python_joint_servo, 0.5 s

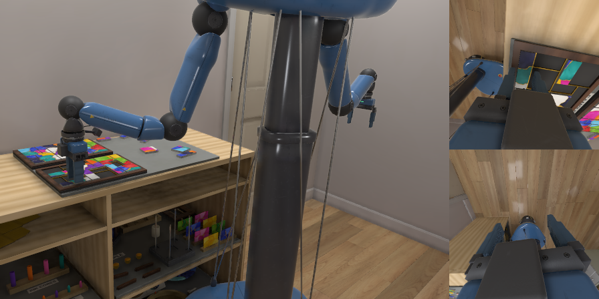R joints 52 30 84 0 -114 0, 403 -624 131, 0 0 -100, -78 -62 0, 94. L joints 95 12 97 0 -109 24, 46 639 46, 0 0 -100, 87 49 0, 38. Torso joints 727. Base. Camera -1180 497 532, 92 -26 -30, -25 -97 6
right.servo_j([0.901, 0.532, 1.466, 0.000, -1.996, -0.002])
right.gripper.move(0.094)
left.servo_j([1.651, 0.210, 1.685, 0.002, -1.895, 0.427])
left.gripper.move(0.038)
torso.move(0.727)
base.move(0.000, 0.000, 0.000)

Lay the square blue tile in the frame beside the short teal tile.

right.servo_j([0.902, 0.532, 1.465, 0.000, -1.995, -0.002])
left.servo_j([1.495, 0.056, 1.927, 0.000, -1.980, 0.634])
left.gripper.move(0.068)
